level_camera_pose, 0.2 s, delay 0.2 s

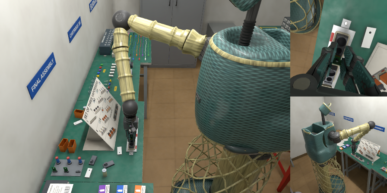R -80 1027 961, 1 100 -1, -100 1 1, 19. Base. Camera 1104, 0 60 80, 100 0 0
R480757490501600499400501501019 B500500500

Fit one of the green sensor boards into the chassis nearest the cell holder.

R480759490500600500400500501009
